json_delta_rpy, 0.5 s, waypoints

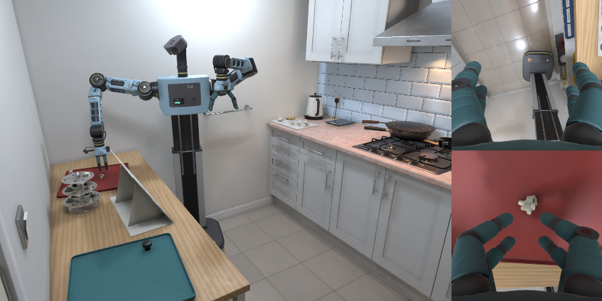R 197 -526 78, 1 0 -100, -98 -21 -1, 33, tips 18 -25 131, 19 25 131, -19 25 131, -19 -25 130. L 514 161 458, 0 0 -100, 0 -100 0, 112, tips 19 66 131, 19 -66 131, -19 -66 131, -19 66 131. Base. Camera 2022 -121 760, -93 18 -33, 20 98 -3

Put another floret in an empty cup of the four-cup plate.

{"right": {"position": {"x": -3.2, "y": -0.3, "z": -30.1}, "rotation": {"roll": 0.0, "pitch": 0.1, "yaw": 2.6}, "thumb": {"thumb_x": 0.0, "thumb_y": 0.5, "thumb_z": 0.0}, "index": {"index_x": 0.0, "index_y": -0.3, "index_z": -0.1}, "middle": {"middle_x": 0.0, "middle_y": -0.5, "middle_z": 0.0}, "ring": {"ring_x": 0.0, "ring_y": -0.1, "ring_z": 0.0}}, "left": {"position": {"x": -0.2, "y": -0.1, "z": 0.1}}, "base": {"forward": 0.1, "left": 0.0, "turn_left": 0.0}}
